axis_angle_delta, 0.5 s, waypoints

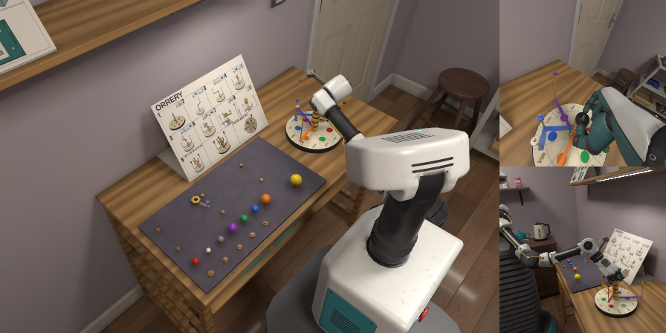R 545 -633 943, 36 10 -93, 25 -97 0, 13, tips 17 27 107, 17 65 108, 7 45 63, -10 43 56, -22 42 51. Base. Camera -58 396 1902, 45 -49 -75, -73 -68 0

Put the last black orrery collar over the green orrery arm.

position: 0.0 0.1 -1.1; rotation: -0.16 0.27 -0.95 0.8; gripper: 0.0; thumb: -0.1 0.6 -0.4; index: 0.1 -0.6 -0.3; middle: 0.0 0.0 0.0; ring: 0.0 0.0 0.0; little: 0.1 -0.1 0.1
base: 0.0 0.0 0.0
